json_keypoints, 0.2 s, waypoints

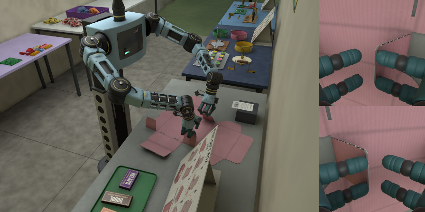R 534 -58 61, 0 34 -94, -2 94 34, 14, tips 19 -12 106, 19 19 109, -19 19 109, -19 -12 106. L 530 96 59, 0 -33 -94, -1 94 -33, 14, tips 19 12 106, 19 -19 109, -19 -19 109, -19 12 106. Base. Camera 1005 -967 919, -49 66 -57, 81 58 -3
{"right": {"points": [534.8, -98.2, 173.7, 534.7, -74.0, 54.9, 534.1, -41.8, 66.4], "thumb": [18.5, -11.5, 106.0], "index": [18.6, 18.9, 109.0], "middle": [-18.6, 18.9, 109.0], "ring": [-18.6, -11.8, 105.7]}, "left": {"points": [530.8, 136.0, 172.2, 530.2, 112.2, 53.3, 530.5, 79.9, 64.7], "thumb": [18.6, 11.6, 106.0], "index": [18.6, -18.8, 109.0], "middle": [-18.6, -18.8, 109.0], "ring": [-18.6, 11.8, 105.7]}, "base": [0.0, 0.0, 0.000]}

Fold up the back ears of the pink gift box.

{"right": {"points": [535.9, -90.2, 118.6, 535.3, -47.1, 4.7, 534.7, -10.9, 26.2], "thumb": [18.5, -19.4, 110.1], "index": [18.6, 19.4, 108.8], "middle": [-18.6, 19.4, 108.8], "ring": [-18.6, -18.9, 110.2]}, "left": {"points": [533.0, 127.8, 117.9, 532.7, 84.4, 4.1, 533.2, 48.7, 25.3], "thumb": [18.6, 19.2, 109.7], "index": [18.6, -19.3, 108.7], "middle": [-18.6, -19.3, 108.7], "ring": [-18.6, 19.3, 110.0]}, "base": [-0.1, 0.0, 0.000]}
